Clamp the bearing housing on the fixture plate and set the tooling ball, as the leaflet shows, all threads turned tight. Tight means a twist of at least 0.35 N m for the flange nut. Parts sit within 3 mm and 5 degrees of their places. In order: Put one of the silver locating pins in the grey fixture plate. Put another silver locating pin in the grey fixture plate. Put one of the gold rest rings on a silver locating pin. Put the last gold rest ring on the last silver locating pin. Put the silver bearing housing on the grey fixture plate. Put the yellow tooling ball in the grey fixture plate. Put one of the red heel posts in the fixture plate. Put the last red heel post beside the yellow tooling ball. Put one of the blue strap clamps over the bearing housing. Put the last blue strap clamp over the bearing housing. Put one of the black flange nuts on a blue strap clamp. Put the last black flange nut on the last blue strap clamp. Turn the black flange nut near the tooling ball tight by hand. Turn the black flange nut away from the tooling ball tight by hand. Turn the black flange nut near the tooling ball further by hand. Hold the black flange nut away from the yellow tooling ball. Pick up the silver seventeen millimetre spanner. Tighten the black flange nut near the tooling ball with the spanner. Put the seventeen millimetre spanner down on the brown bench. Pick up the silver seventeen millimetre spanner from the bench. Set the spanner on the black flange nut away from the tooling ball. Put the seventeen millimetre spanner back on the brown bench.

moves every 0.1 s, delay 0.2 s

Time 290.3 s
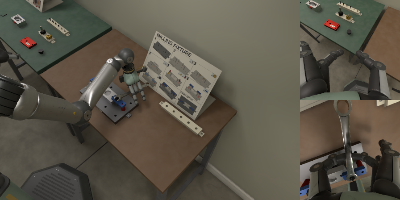C554 R475769463509599488553485417011t500482630i523578645m500511631r477578645e425718394 L314744506521564574596500473030t500524645i523399631m500477646r477400632e244722397

R502496502
R503496503
R503496504
R504497505
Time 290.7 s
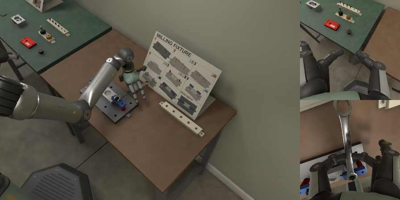C554 R475768464509599488555485418011t500482630i523578645m500511631r477578645e425718395 L314744506521564574596500473030t500524645i523399631m500477646r477400632e244722397

R505497505
R505497506
R504495506
R504491505
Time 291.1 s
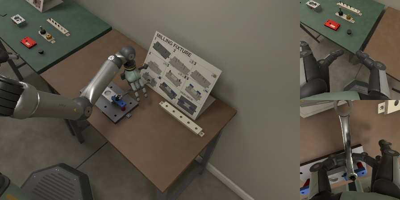C554 R477767467509599488555485418011t500482630i523578645m500511631r477578645e426716398 L314744506521564574596500473030t500524645i523399631m500477646r477400632e244722397

R503489501501499500500
R502489498501497500500
R502493495500492501500
R502498492500486501500
